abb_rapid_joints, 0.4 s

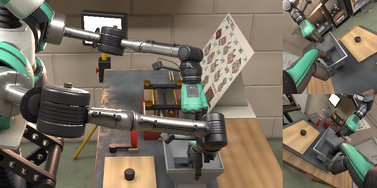R joints -62 131 53 71 149 -67 -89, 560 -270 134, 0 -1 -100, 1 100 -1, 22, tips 15 29 124, 23 66 125, 7 66 125, -10 40 66, -21 39 60. L joints 80 12 -65 65 88 -74 -44, 561 -68 133, 0 2 -100, 0 100 2, 21, tips 15 -29 124, 24 -66 125, 6 -64 125, -10 -40 66, -21 -39 60. Torso joints 214. Base. Camera 385 -1152 858, 3 87 -49, 100 -4 0
T_ROB_R: MoveAbsJ [-62.5,131.0,52.6,70.6,148.5,-67.2,-88.9], vmax, fine, tool0;
T_ROB_R: g_MoveTo 21.8;
T_ROB_R: Set_thumb [15.1,29.1,124.4];
T_ROB_R: Set_index [23.4,66.0,125.0];
T_ROB_R: Set_middle [6.7,65.8,125.0];
T_ROB_R: Set_ring [-10.1,40.2,65.9];
T_ROB_R: Set_little [-21.1,38.8,59.5];
T_ROB_L: MoveAbsJ [80.0,11.6,-64.9,65.5,88.4,-73.6,-44.2], vmax, fine, tool0;
T_ROB_L: g_MoveTo 20.7;
T_ROB_L: Set_thumb [15.4,-29.3,124.3];
T_ROB_L: Set_index [23.6,-65.5,125.1];
T_ROB_L: Set_middle [6.2,-64.5,125.3];
T_ROB_L: Set_ring [-9.6,-40.2,66.2];
T_ROB_L: Set_little [-21.5,-39.1,60.0];
Set_torso [213.8];
Set_base [0.0,0.0,0.0];

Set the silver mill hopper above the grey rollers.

T_ROB_R: g_MoveTo 8.4;
T_ROB_R: Set_thumb [15.1,36.1,124.4];
T_ROB_R: Set_index [23.4,59.3,125.0];
T_ROB_R: Set_middle [6.7,58.0,125.0];
T_ROB_R: Set_ring [-10.2,40.2,66.0];
T_ROB_R: Set_little [-21.6,38.7,59.9];
T_ROB_L: g_MoveTo 8.3;
T_ROB_L: Set_thumb [15.5,-35.0,124.2];
T_ROB_L: Set_index [23.6,-60.1,125.1];
T_ROB_L: Set_middle [6.2,-56.4,125.3];
T_ROB_L: Set_ring [-10.1,-40.1,66.0];
T_ROB_L: Set_little [-21.3,-39.1,60.0];
Set_base [0.2,0.0,0.0];
